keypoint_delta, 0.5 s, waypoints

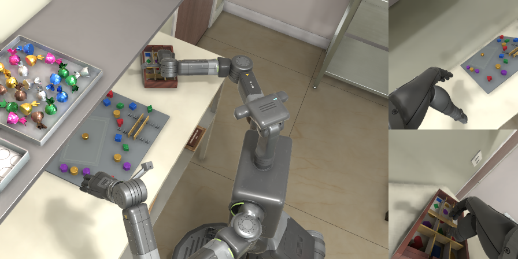R 39 1432 1517, -4 94 35, -9 -35 93, 20, tips 15 29 124, 23 65 125, 7 64 125, -10 40 66, -21 39 59. L -110 1229 716, -1 98 18, 83 11 -54, 96, tips 15 12 123, 21 -106 124, 4 -106 125, -13 -107 122, -28 -104 102. Base. Camera 1495, 11 77 62, 99 -13 0

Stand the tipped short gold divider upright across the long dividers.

R497520504500497511500489518t500501500i500500500m500500500r500500500l500500500 L501500500 B500500500
